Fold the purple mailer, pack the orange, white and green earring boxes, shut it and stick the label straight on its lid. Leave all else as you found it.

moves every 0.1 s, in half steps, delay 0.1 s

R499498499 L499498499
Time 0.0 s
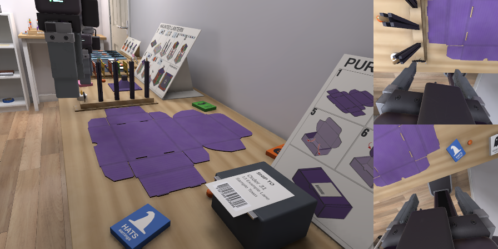C524 R456530347500600500527500404094e427420312 L427551442500600501527500404094e407433415

R513502482500478500500 L508488476500506500500
R538508459500444500500 L522474441500518500500
R559514440500420500500 L536466415500530500500
R565514434500414500500 L543466408500540500500
R564514437500414500500 L550472413500550500500
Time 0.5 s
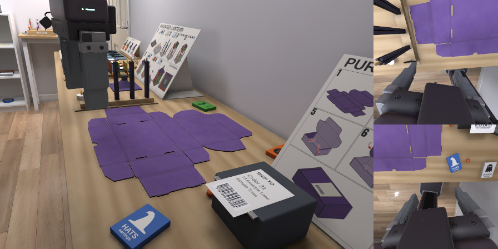C524 R465532339500600500564500423094e432420310 L433546430500600501513501401094e409429407

R563514441501412499500 L555480418500562500500
R562514440501412499500 L561484421497570500500
R563512439499412499500 L564486422497572500500
R563514439499412499500 L565486420497572500500
R564514437500414497500 L564486419497574500500
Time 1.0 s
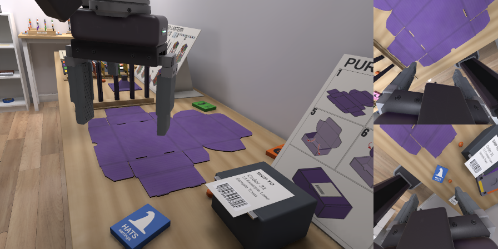C524 R481535326499600501598501483094e443424304 L447542412500600501462501407094e416425393

R548510452500436497500 L564486419497574500500
R521504475499468499500 L565484420499574499500
R503498494 L564484422499572499500
L562486423499572499500
L547490439497556500500
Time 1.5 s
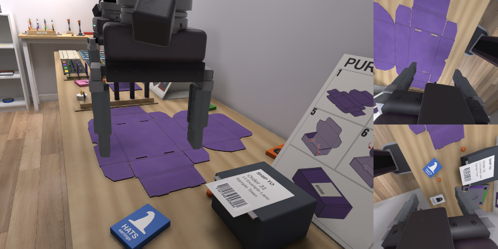C524 R491537317500600500596500528094e449427299 L466538390500600501411500455094e423427381

L524494470
L506498492499506499500
hold
hold
hold
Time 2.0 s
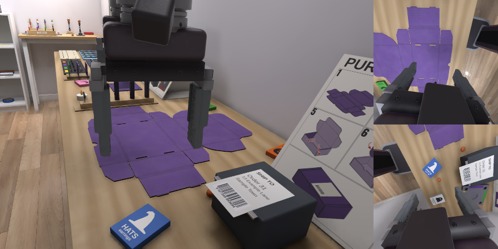C524 R491537317500600500596500528094e449427300 L471537384500600500404500472094e426428377

hold
hold
hold
R496498498 L497496500
hold
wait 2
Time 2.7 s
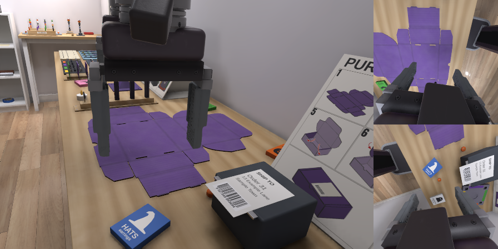C524 R490537317500600500596500528094e449427299 L471537384500600500404500472094e426428377

B501501501
B504509506
B509523516
B514538526
B518549534
L496502514 B520553537
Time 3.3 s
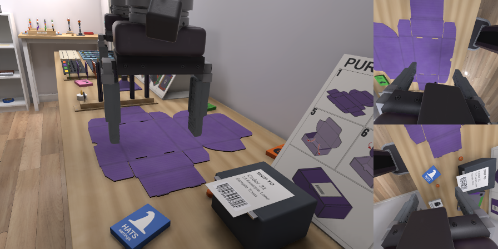C524 R491537329500600501595500531094e450427312 L470537395500600501405500468094e425428388

B520552536
B517545531
R496496488 B513533523
B507517513
hold
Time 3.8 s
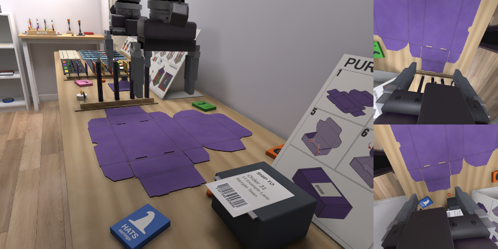C524 R491537372500600499591500542094e452427346 L461537435500600500410500457094e417427419

hold
hold
hold
hold
hold
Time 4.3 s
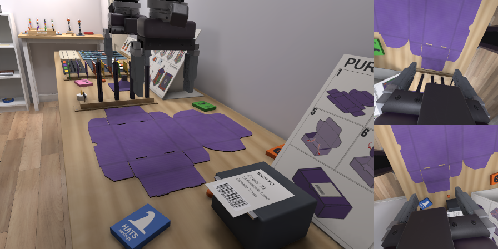C524 R491537372500600500590500543094e452427348 L461537435500600500410500457094e417428421

hold
hold
hold
E490500
E464499
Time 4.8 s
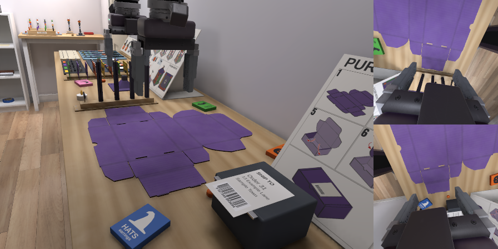C524 R491537372500600500590500543094e452427349 L461537436500600500410500457094e417428421

E431499
E404499
E393499
E404498
E433499
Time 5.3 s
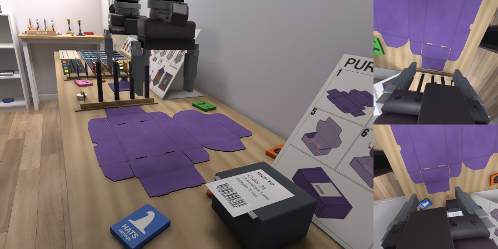C524 R491537372500600500590500543094e452427349 L461537436500600500410500457094e417428421

hold
hold
hold
hold
hold
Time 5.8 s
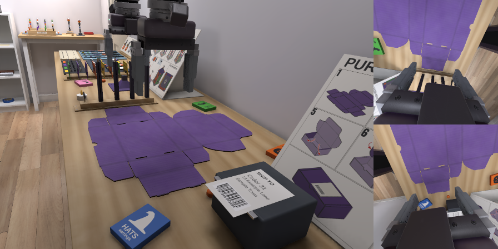C524 R491537372500600500590500543094e452427348 L461537436500600500410500457094e417428421

hold
R473526512501500498486 L518532484485500494496
R446554524 L539568467471500487500
R432568531502500496500 L547584462465500485500
R431568533502500496500 L550584461464500482500
R432566531502500496500 L550582461465498480500
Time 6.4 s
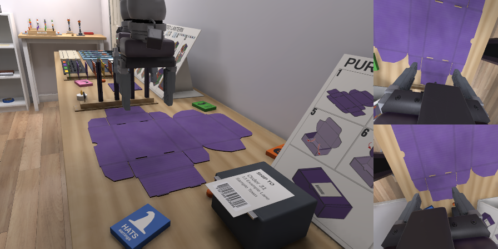C524 R480548377502600501590498543080e451430354 L469550430508598481410499457090e424437425

R430566530502500496500 L548580460464498482500
R432566531503500497500 L548580460464500482500
R432568531503500497500 L546578461466500483500
R432568529503500497500 L528564475478498486500
R437566529 L509550489
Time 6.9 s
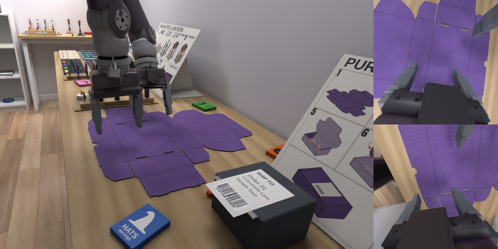C524 R463566385505600502590495543080e447441367 L481571420521586454410499457090e434461432

R460556517 L499542497
R482548505501500498500 L496540498
R498536499 L499528497
R503526499 L499528497501500503500
R505514502
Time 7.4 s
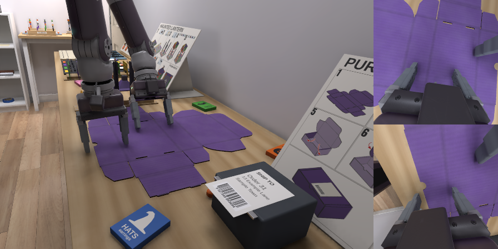C524 R456579388506600502590494543080e443454373 L482577420524584452410501457089e435471434

hold
hold
R515502506
R524498510
R527498512
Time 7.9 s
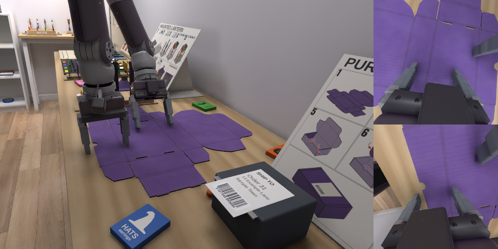C524 R456580388505600502590495543080e444455374 L482577420524584452410501457089e435471434

R523498512
R514494508
R514490508
R514482508
R516474509
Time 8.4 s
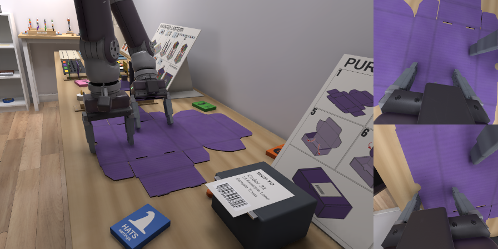C524 R458579389505600502590495543081e446455375 L482577420524584452410501457089e435471434

R519466511
R517466512503500499500
R502494505
R481528489
R481536489
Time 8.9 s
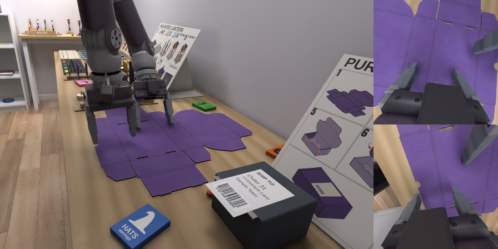C524 R459575390505600503590494543080e446450374 L482577420524584452410501456089e435470434

R495524498
R509512504
R518502508
R516490507
R511480505
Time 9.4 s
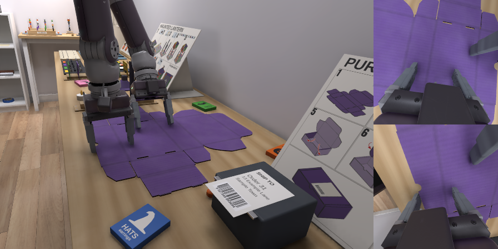C524 R459579390505600503590494543081e446455374 L482577420524584452410501456089e435470434

R514470508
R516466507
R520464509
R522466510500500500490
R520472509
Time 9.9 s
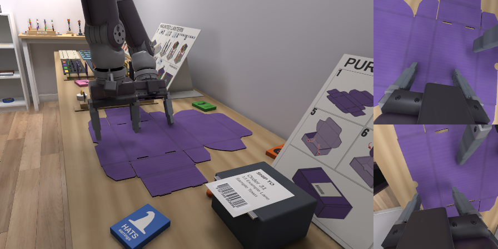C524 R462570392506600503590493543079e446448373 L482577420524584452410501456089e435470434

R518478508500500500486
R515488506
R513498506500500500488
R516506507
R520510509499500502488
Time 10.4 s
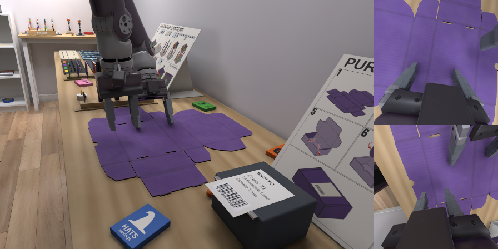C524 R465567393506600503590493543044e447445372 L482577420524584452410501456089e435470434

R523510508
R526508511500500500495
R526512511
R527516512500500500495
R524522510
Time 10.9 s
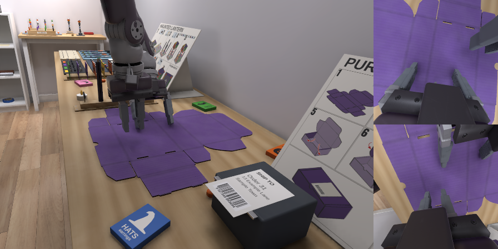C524 R471569396505600503590494543022e450448373 L482577420524584452410501456089e435470434

R520524509
R515518506
R505506502501500498505
R495488498
R485478494500500500506
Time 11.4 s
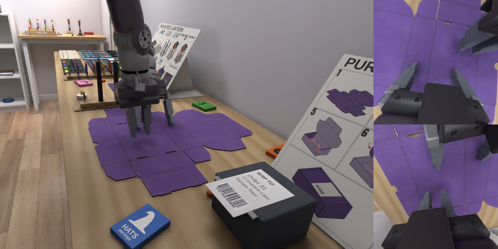C524 R474573397506600503590494543027e453453374 L482577420524584452410501456089e435470434

R482476492
R481482489
R479490488
R478494490500500500512
R474496489
